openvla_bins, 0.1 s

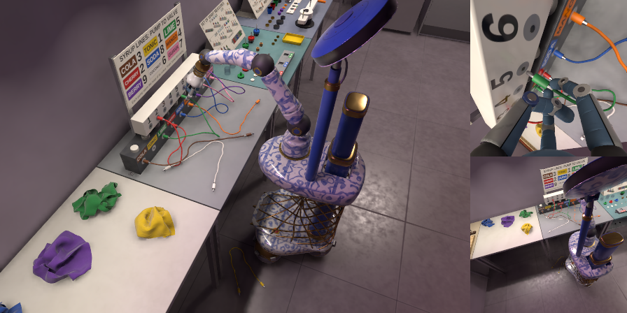R -250 -314 1809, -45 65 61, 80 59 -4, 18, tips 0 28 103, 10 5 146, -10 5 146. Base. Camera 2169, -1 -67 -74

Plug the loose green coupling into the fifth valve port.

128 128 128 128 128 128 5 128 128 128 128 128 128 128 128 128 128 128 128
